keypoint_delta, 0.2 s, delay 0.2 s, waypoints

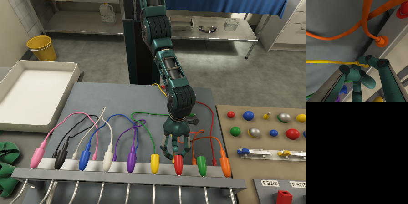R 95 621 234, -3 77 -64, -3 -64 -77, 21, tips 0 29 106, 11 7 149, -12 7 150. Base. Camera 1526, 2 79 61, 100 -3 0

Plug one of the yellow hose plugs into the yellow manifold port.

R499500489500497495500502503t500500501i480489486m520489486 B501500500
